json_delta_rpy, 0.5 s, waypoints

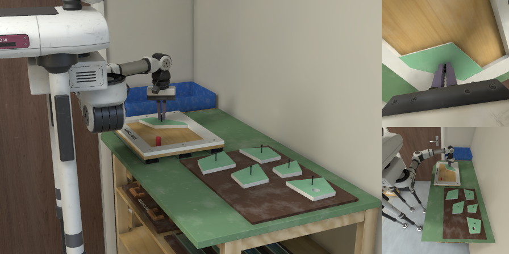R 543 536 67, 0 1 -100, -96 28 1, 6. Base. Camera 22 -1574 729, 28 91 -31, 96 -29 -1

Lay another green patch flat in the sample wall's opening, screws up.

{"arm": {"position": {"x": 0.4, "y": -0.3, "z": 11.3}, "rotation": {"roll": -0.1, "pitch": 0.1, "yaw": -0.1}, "grip": 0.22}}
